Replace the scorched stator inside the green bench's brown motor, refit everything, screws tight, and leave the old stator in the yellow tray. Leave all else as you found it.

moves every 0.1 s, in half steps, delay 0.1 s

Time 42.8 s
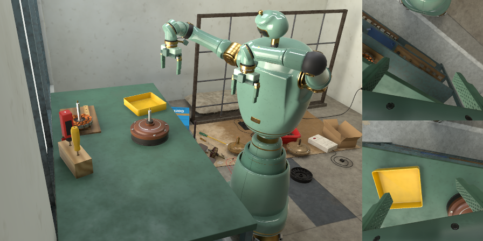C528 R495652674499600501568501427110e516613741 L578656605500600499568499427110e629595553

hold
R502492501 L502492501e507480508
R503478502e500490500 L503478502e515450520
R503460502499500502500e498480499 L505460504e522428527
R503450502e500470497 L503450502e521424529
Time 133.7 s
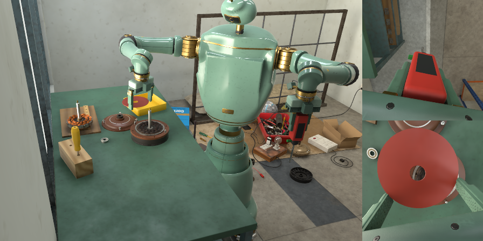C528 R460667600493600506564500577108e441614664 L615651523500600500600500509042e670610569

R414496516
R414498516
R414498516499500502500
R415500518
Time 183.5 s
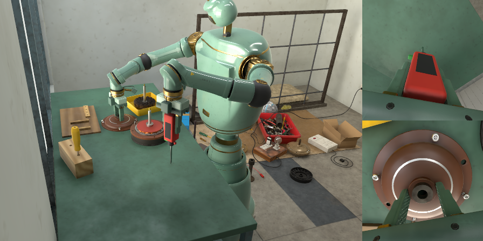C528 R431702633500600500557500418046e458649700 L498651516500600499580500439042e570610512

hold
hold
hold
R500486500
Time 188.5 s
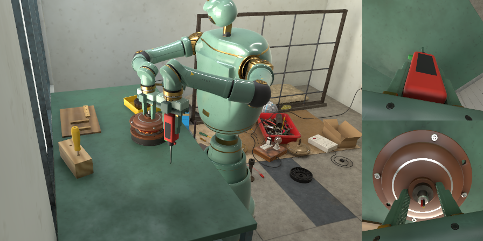C528 R472683602500600500572500431046e457636672 L498651516500600499580500439042e570610512

R502520501e506524502
R502510501
R502500501
hold
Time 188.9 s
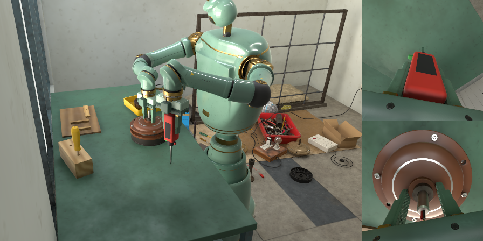C528 R472687602500600500572500431046e458641672 L498651516500600499580500439042e570610512

hold
hold
hold
R502498501
R502502501
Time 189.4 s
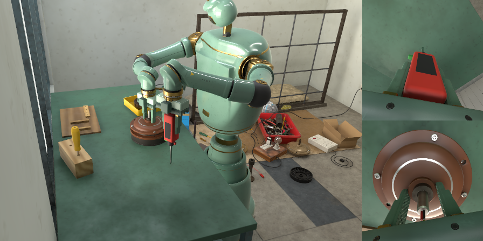C528 R472687602500600500572500431046e458641672 L498651516500600499580500439042e570610512

R502506501
R502508501
R502508501
R502508501
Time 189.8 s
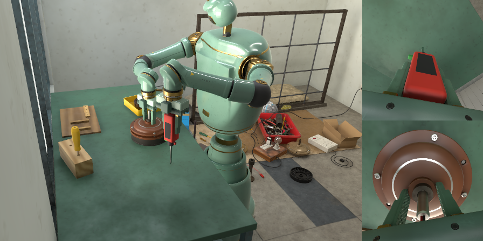C528 R472689602500600500572500431046e458642672 L498651516500600499580500439042e570610512

R502508501
R502508501
R502506501
R502496501
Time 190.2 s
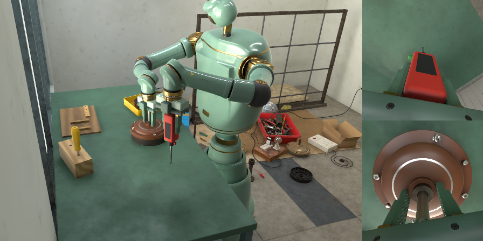C528 R472691602500600500572500431046e459644672 L498651516500600499580500439042e570610512

hold
hold
hold
hold
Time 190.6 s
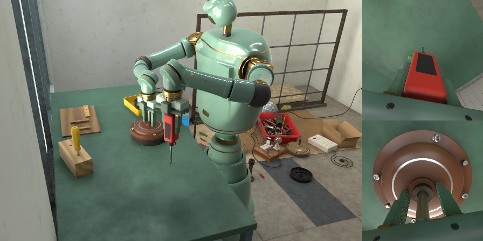C528 R472691602500600500572500431046e459644672 L498651516500600500580500439042e570610512

hold
hold
hold
R498496499
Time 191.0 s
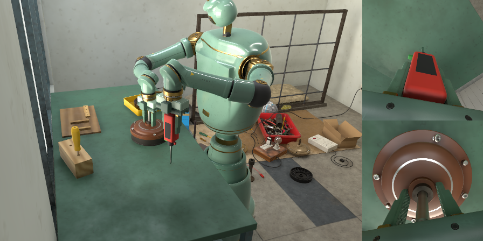C528 R472691602500600500572500431046e459644672 L498651516500600499580500439042e570610512

R497496498
R500496497
R501496498
R503496502
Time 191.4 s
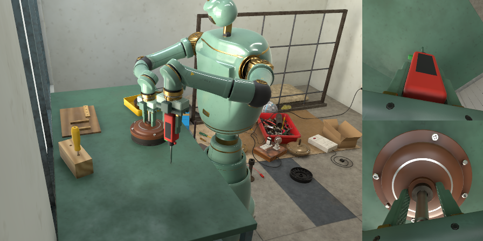C528 R472691601500600500572500431046e459644672 L498651516500600499580500439042e570610512

hold
R502496504
R501496506
R498496503
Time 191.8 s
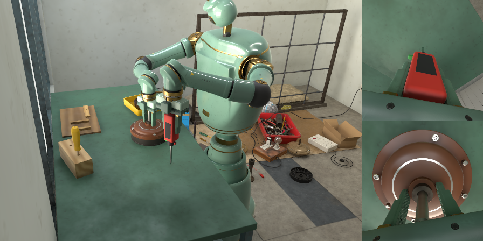C528 R472691602500600500572500431046e459644672 L498651516500600500580500439042e570610512

R496496502
R499496502
R500500500502500501516
hold
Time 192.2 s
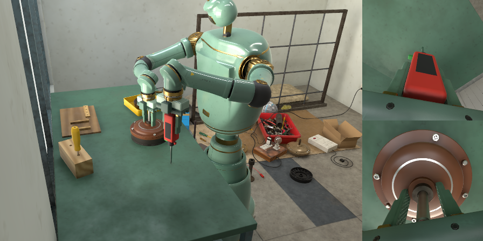C528 R472691602500600500572500431046e459644672 L498651516500600499580500439042e570610512

hold
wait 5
R503500502
hold
hold
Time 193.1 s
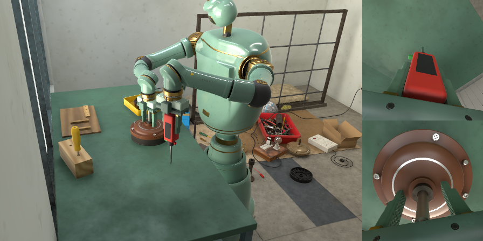C528 R472692602500600501572500431062e459644672 L498651516500600499580500439042e570610512

hold
R500478500
R500454500
R502430501
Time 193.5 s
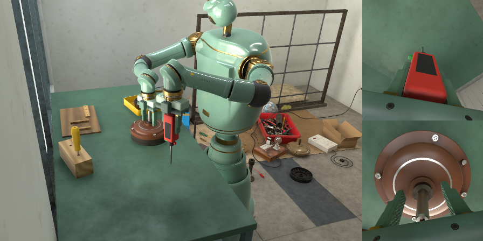C528 R472689602500600501572500431062e458642672 L498651516500600499580500439042e570610512

R502418501497500500500 L499496504
R502418497496498502500e490448497 L494496518500498500500
R503430492493496505505e495462496 L483496535500496500500
R502444484483494512500 L471496556500494500500
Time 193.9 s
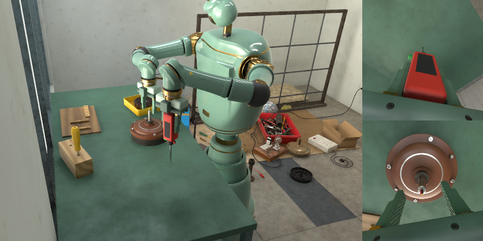C528 R472673601499600498573500432063e456631671 L497651518500600500580500440042e570610512

R503456477476492517504 L462496574500494500500
R505464471472492519500 L456498585499492502500
R507470465471490521503 L453496585499492502500
R506478469471490521500 L453496585500492500500
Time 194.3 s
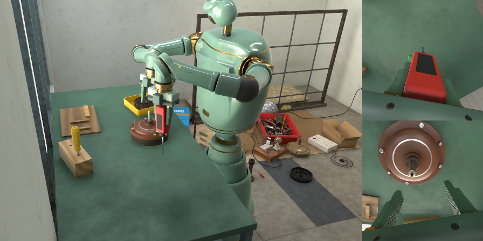C528 R473663595487597480577498436074e455628671 L488651534500600499583499445042e561607516

R504484475471492521504 L455496587502492501500
R500488480471492521500e504544511 L455496587500492503500
R500488480471490521504 L456496585499492502500
R502486481471490521500 L455496584500492500500e439492546
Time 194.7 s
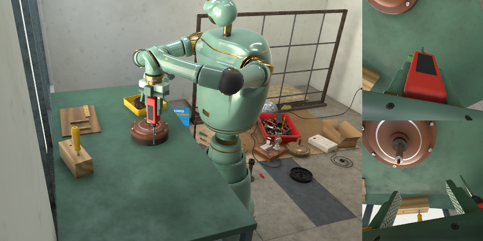C528 R474660590475588459582497442082e456634672 L479651552500600498587500450042e548604523

R503486480471492521503 L457496581502492501500e443494547
R502486478471492521500 L468498564502494501500e458496538
R504484478471490521504 L480496542499496502500
R506484477471490521500 L490496520
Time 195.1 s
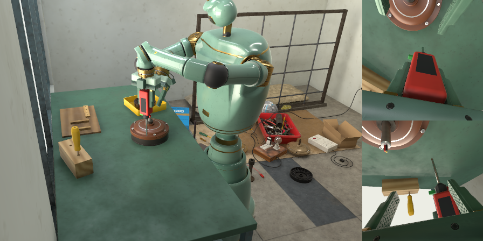C528 R474657585466573440586498449089e458643675 L470651568500600499589500455042e536602532

R504484478472492519500
R505488484478494516500
R504492488484496510500 L503498500
hold
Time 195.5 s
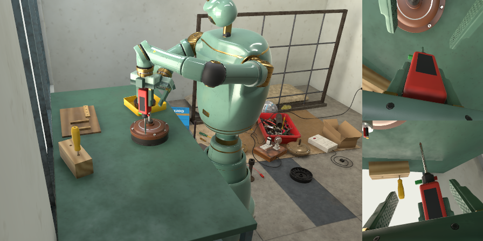C528 R475654581462556426589500454089e460651677 L469650569499600498589500455042e534602534

R501498498498498503500
hold
R502498501
R501500498
R502510484
